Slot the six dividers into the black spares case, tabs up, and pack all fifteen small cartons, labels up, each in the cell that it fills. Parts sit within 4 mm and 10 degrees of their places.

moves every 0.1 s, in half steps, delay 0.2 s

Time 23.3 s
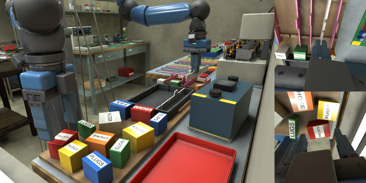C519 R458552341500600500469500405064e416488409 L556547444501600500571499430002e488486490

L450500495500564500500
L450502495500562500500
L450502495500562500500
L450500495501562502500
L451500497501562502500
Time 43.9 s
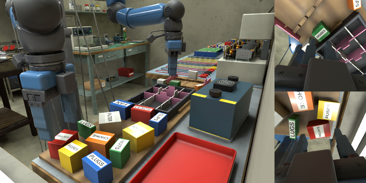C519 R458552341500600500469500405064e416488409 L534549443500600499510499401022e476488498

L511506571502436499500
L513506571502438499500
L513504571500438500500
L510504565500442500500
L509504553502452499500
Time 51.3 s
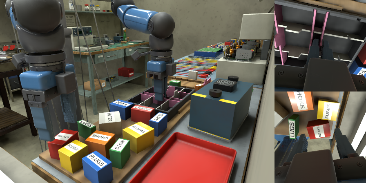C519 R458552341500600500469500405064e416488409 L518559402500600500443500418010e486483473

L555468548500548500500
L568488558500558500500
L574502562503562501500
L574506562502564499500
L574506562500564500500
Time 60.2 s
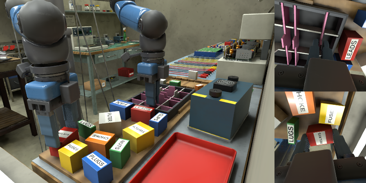C519 R459554342500600500470500405054e415488409 L511556391500600500444500417010e485480465

R541450546501480502500 L536466565500466500500
R555476563501472502500 L548488582500456500500
R564494573500468500500 L554502590500452500500
R569500575502468499500 L555504589502452499500
R568502573502468499500 L555504589502452499500
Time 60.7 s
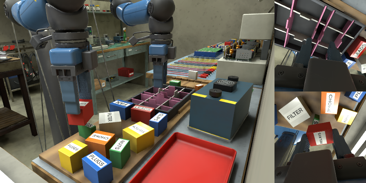C519 R471543355500600499491499400054e413488411 L521549408500600499473499404046e484485479

R568502573502466499500 L553504588500452500500
R567502576502466499500 L553504588500452500500
R567500576501468497500 L553504588502452499500
R569500575501468497500 L554504590502452499500
R569502575500466500500 L554504590502452499500
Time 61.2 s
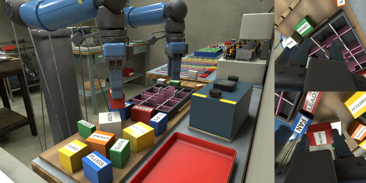C519 R487543374499600500519500402054e415488409 L534550430499600499515499401046e482487489

R571502574500466500500 L553504588500452500500
R570500572502466499500 L555504588500452500500
R568500573502466499500 L555504588502452499500
R567500576502468499500 L553504588502452499500
R567500576502468499500 L548504582502458499500
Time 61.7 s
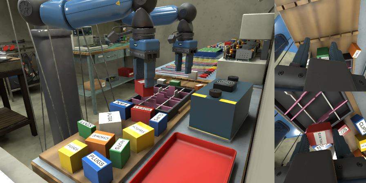C519 R508544397500600500552500415054e429487407 L551551457499600499561500421046e481488496

R569500575502466499500 L542502567502466499500
R568500573500466500500 L528500545501476497500
R566500574500468500500 L512500519
R558502564501472497500
R545510550501478497500
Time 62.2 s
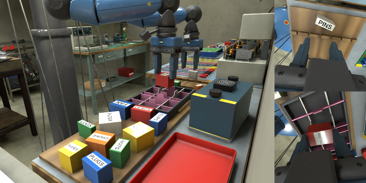C519 R525544415499600499574500433054e444484410 L560551473500600499581499441046e484487497

R527512532502486499500
hold
R501500502
hold
hold
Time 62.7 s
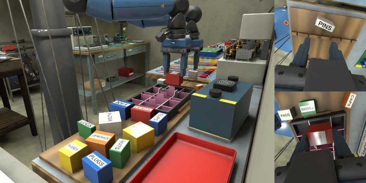C519 R534546425500600500583500444054e455479414 L560552472500600500580499441046e484487497

hold
R502504499
R502510499
R501518497
R501524497
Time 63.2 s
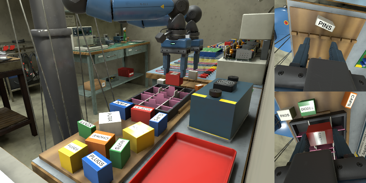C519 R534547425500600500583500444054e455479414 L560552472500600500580499440046e484487497

R500528500
R501530502
R500530500
R500528500
R498516501
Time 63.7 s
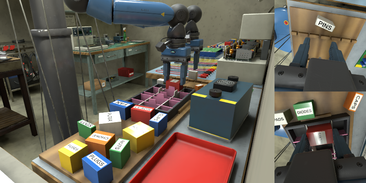C519 R534555425500600500583500444054e457478414 L560551472500600500580499440046e484487497

R498504501
hold
hold
R500500500500500500508
hold
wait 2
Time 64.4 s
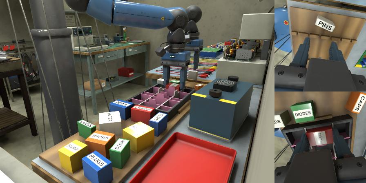C519 R534557425500600500583500444054e457478414 L560551472500600500580499440046e484487497

hold
hold
R499484498500502500500
R498456494500504500500
R490450476500516500500
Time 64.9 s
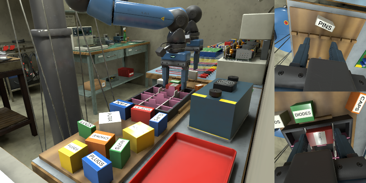C519 R534557425500600500583500444062e457478414 L560552472500600500580499440046e484487497

R481468445500538500500
R473488422500554500500
R470498415500560500500
R469504413498560501500
R470506415498560501500
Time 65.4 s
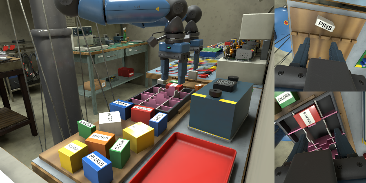C519 R530549412501600500561500421062e451481410 L560551472500600500580499440046e484487497

R471504417500560500500
R471504417500560500500
R470504415500560500500
R470504415498560501500
R472504414498560501500
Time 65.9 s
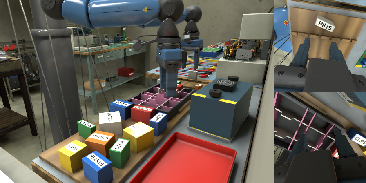C519 R520550386501600501501501400062e442484403 L560552472500600500580499440046e484487497

R470506415500560500500
R474504424500554500500
R479502440498544501500
R486500458498528501500
R495500483500512500500
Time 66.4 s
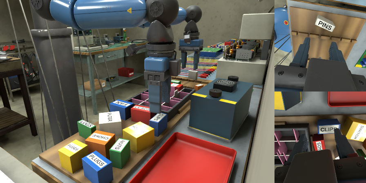C519 R513551364500600500450500413062e441484397 L560551472500600500580499440046e484487497

R499500498
hold
hold
R501522502
R501542502
R501534502
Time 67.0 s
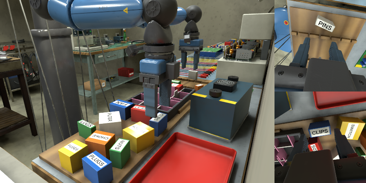C519 R512551362500600500446500416062e441484397 L560552472500600500580499440046e484487497

R500516500500500500490
hold
hold
hold
R500494500 L496498495
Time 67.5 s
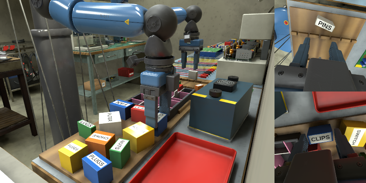C519 R513558362500600500446500416062e442483396 L560552472500600500580500440046e484487497

R500468500 L482500473
R499440503500496500500 L464500446
R498432512500480500500 L448498424
R496440521500464500500 L440498415
R495464528500450500500 L439500413
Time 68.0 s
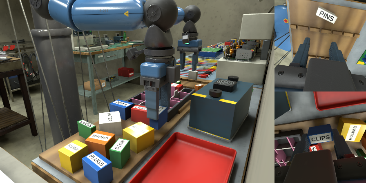C519 R513550363500600500449500414054e440484397 L555551464501600500580500441046e481488496

R493490535501440502500 L442500414
R494500537501436502500 L449500426
R494502537500436500500 L462500440
R494502537500436500500 L479500466
R494500537500436500500
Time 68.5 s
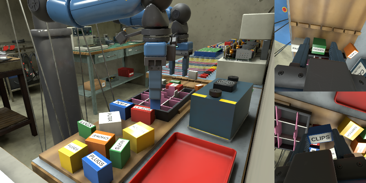C519 R511543371500600500499500400054e436485401 L539552442501600500580500440046e479488494

R494500537500438500500
R493502535500438500500
R493500535502436499500
R493502535502438499500
R495510530500448500500
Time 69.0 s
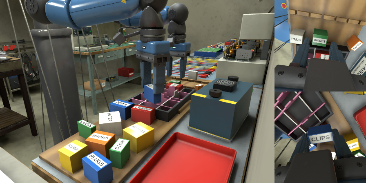C519 R509544381500600500557500418054e432487404 L537552439500600500580500440046e479488494

R497514523500460500500
R497510514500478500500
hold
hold
hold
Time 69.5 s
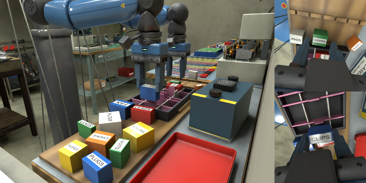C519 R508546388500600500583500444054e430487405 L537552439500600500580500440046e479488494

R499504498 L498522501
R499510498 L498544501500498500500
R500518500 L500534500
R500524500 L500514500
R500528500 L500504500
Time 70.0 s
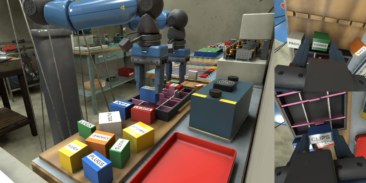C519 R508548388500600500582500443054e430487405 L537557439500600500581500441046e479488494

R500530500
R500530500
R500528500
R500516500
hold
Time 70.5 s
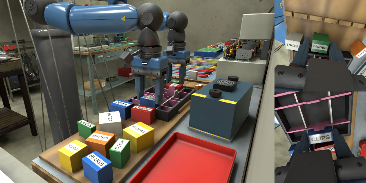C519 R508557388500600500582500443054e431487405 L537558439500600500581500441046e480488494

L500500500500500500488
hold
hold
hold
hold
hold
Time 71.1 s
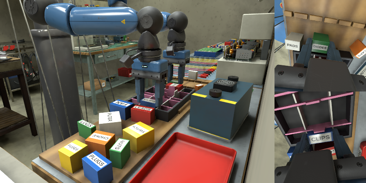C519 R508557388500600500582500443054e431487405 L537558439500600500581500441036e480488494

R500500500500500500508
hold
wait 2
R497484499 L500482500
R494456496 L500452500
R478450483500500500497 L500432496500510500500
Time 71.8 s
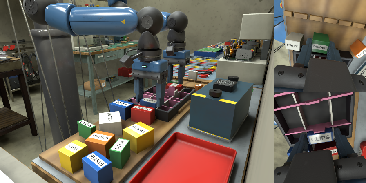C519 R508557387500600500582500443062e431487405 L537558439500600500581500441036e480488494

R449468461500502500500 L503432488500528500500
R428488444 L506450478500544500500
R421502438500504500500 L507478471501556502500
R421508438 L510496467501562502500
R421508438499504503500 L510502467500564500500
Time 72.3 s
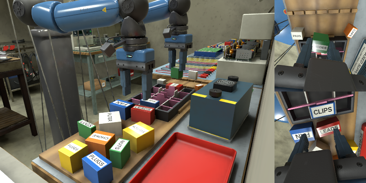C519 R496549378501600500582500442059e423488406 L538543436500600499564499423036e480487493

R421506438499504503500 L511502469500564500500
R420506439498504501500 L509500470500564500500
R428506444 L509500470500564500500
R441506453498502501500 L509500470500564500500
R461504469 L510500467500564500500
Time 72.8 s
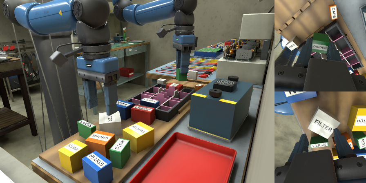C519 R473551360501600500579500439059e412488412 L541544426499600500501500400036e487486485

R483502486 L510500467500564500500
L510506472500558500500
L508514477500546500500
L505514485500530500500
L502506495497514499500
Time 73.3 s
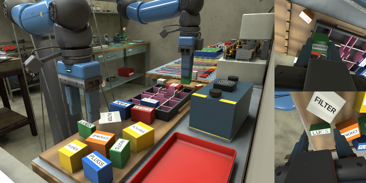C519 R468551355500600500579500439059e412488413 L544545419499600501452500412036e491484479

hold
L498498501500500500500
hold
L500500500
R500512500500502500500 L501504502
